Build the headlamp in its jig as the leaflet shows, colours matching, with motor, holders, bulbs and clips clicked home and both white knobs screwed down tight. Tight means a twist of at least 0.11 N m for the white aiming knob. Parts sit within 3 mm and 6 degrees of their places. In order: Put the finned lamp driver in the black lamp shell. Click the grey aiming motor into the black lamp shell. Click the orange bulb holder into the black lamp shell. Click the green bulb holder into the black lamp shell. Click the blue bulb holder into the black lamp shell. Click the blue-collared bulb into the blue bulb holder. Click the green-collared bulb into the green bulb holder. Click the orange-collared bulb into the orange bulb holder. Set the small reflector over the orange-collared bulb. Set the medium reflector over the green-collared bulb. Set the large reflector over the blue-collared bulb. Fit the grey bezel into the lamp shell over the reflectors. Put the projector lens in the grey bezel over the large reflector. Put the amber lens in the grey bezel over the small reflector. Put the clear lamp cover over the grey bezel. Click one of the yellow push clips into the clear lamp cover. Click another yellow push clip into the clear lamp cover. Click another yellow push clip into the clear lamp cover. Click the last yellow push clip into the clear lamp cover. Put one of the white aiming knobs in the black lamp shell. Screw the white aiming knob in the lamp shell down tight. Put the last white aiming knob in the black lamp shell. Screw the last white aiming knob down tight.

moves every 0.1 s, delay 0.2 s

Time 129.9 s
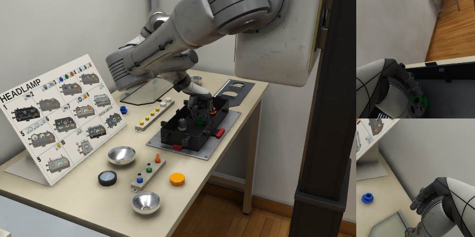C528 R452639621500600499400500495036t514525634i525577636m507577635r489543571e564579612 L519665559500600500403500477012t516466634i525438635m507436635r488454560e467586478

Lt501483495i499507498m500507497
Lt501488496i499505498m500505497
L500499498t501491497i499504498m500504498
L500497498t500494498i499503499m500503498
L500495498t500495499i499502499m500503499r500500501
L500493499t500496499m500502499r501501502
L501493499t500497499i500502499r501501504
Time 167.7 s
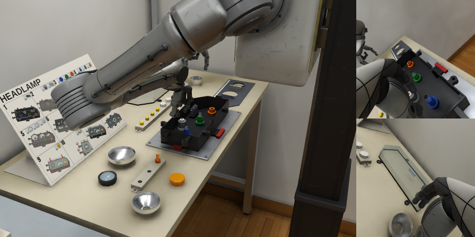C528 R520654665500600500400500500071t512508634i526594636m507594636r489544571e595549620 L498645526500600500452500413013t516470622i518428624m507453580r489457571e448591425

L474510454499469501500
L475513456499470501500
L478516461500473501500
L481518467500476501500
L486517475499481501500
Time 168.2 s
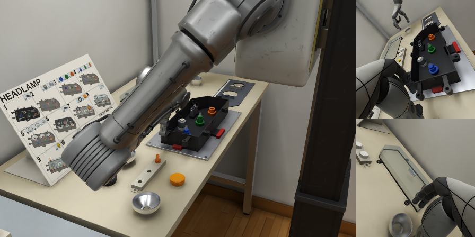C528 R520654665500600500400500500071t512508634i526594636m507594636r489544571e595549620 L485650504501600500502500400013t516470622i518428624m507453580r489457571e463602393

L492514483499487501500
L496508491499493501500
hold
hold
L500500498
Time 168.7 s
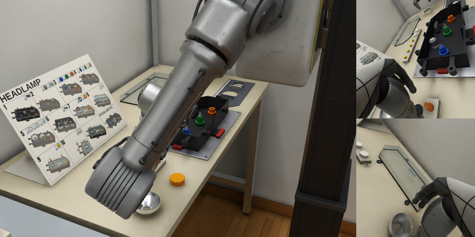C528 R520654665500600500400500500071t512508634i526594636m507594636r489544571e595549620 L481655497501600500523500403013t516470622i518428624m507453580r489457571e472606385

L500501498
L501508498
L501515499
L501521499
L501524499501500501500t500499500i500502500
L501522499t501495500i501505500
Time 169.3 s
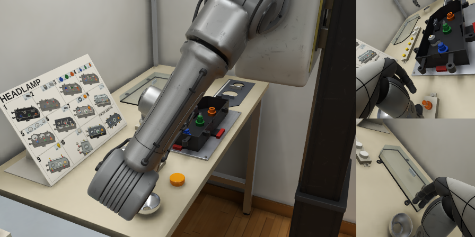C528 R520654665500600500400500500071t512508634i526594636m507594636r489544571e595549620 L481660497500600499523499403013t516470622i518428624m507453580r489457571e475608385

L501516498
L500508498t501495500i501505500
Lt500496500i500505500
Lt501496500i500505500
Lt501496500i501505500
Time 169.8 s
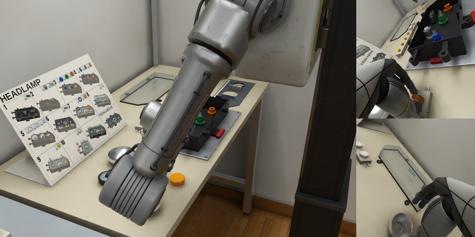C528 R520654665500600500400500500071t512508634i526594636m507594636r489544571e595549620 L481668497500600500523500403005t517465622i519434624m507453580r489457571e478610385

Lt501496500i501505500
Lt501496500i500500499
Lt500498499i500503498
Lt500496498i501506497m500500497r500500497
hold
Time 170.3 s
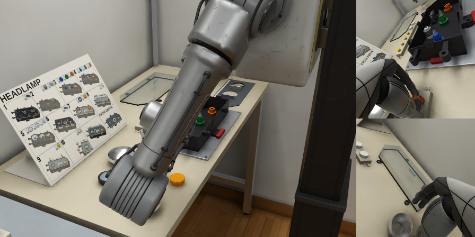C528 R520654665500600500400500500071t512508634i526594636m507594636r489544571e595549620 L481668497500600500523500403000t518460622i519437624m507453580r489457571e478610385

Lt500496499m500500496r500500497
L501498499t500496499m500500497r500500497
L501492499t500496499m500500497r500500497
L500485499m500500497r500500497
L501478500500502500500
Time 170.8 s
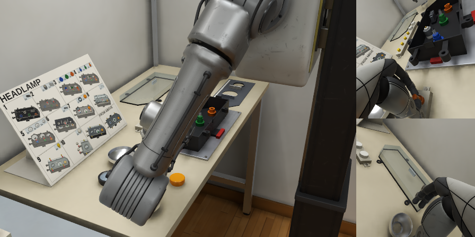C528 R520654665500600500400500500071t512508634i526594636m507594636r489544571e595549620 L481668497500600500523500403000t518461622i519439624m507453575r489456566e478610385

L502474502500505500500m500500497r500499498
L506468509500509500500
L512464518500513499500e466485526
L519464529500515499500m500499498r500499499
L523469537500516500500
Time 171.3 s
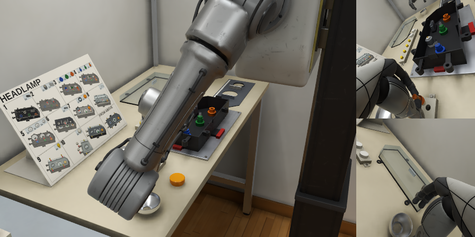C528 R520654665500600500400500500071t512508634i526594636m507594636r489544571e595549620 L483655499499600500514500401000t518461622i519439624m507453571r489456563e468605389

L527476543500517500500
L528483545500517500500
L530488546500517499500
L530491546500517499500
L530495547500517499500
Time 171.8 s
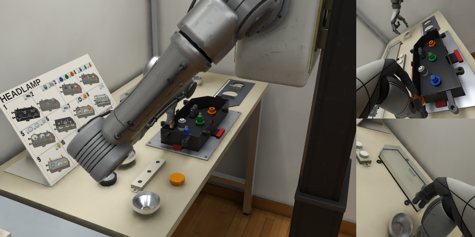C528 R520654665500600500400500500071t512508634i526594636m507594636r489544571e595549620 L494643518499600500488500401000t518461622i519439624m507452569r489455562e458603411

L529498547501517500500
L529501547501517500500
L530503547501517499500
L530505547501516499500
L529507547501516500500
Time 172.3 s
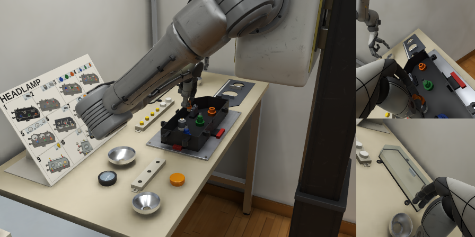C528 R520654665500600500400500500071t512508634i526594636m507594636r489544571e595549620 L510642545499600499455499410000t518461622i519439624m507452569r489455562e457596449

L529510546501516500500
L529513544501516499500e521474557
L526515540502515499500e519465557
L521515536502513499500e521463552
L515513527501510500500e524477538
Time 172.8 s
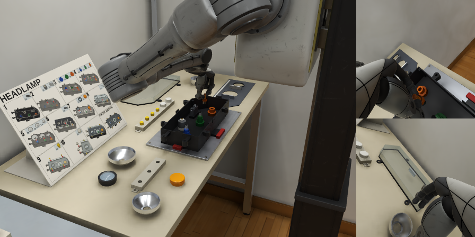C528 R520654665500600500400500500071t512508634i526594636m507594636r489544571e595549620 L525648569500600499431499427000t518461622i519439624m507452569r489455562e466583479

L510509517501507500500e522491524
L505505507e513499511
Le506500504
L501499499
L501499499501500500500
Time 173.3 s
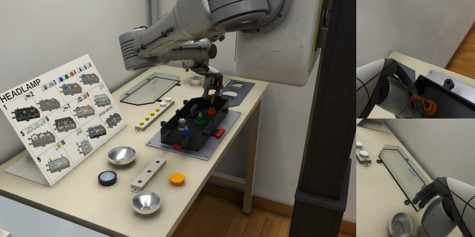C528 R520654665500600500400500500071t512508634i526594636m507594636r489544571e595549621 L531653580500600499422499437000t518461622i519439624m507452569r489455562e474577490

L501500499
L501505499
L501510500
L501511499
L501510499
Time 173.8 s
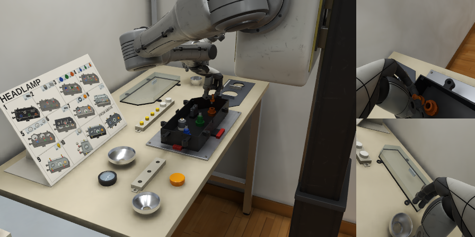C528 R520654665500600500400500500071t512508634i526594636m507594636r489544571e595549620 L531655580500600500422500437000t518461622i519439624m507452569r489455562e475578490

L500508498
L501506498
hold
hold
hold
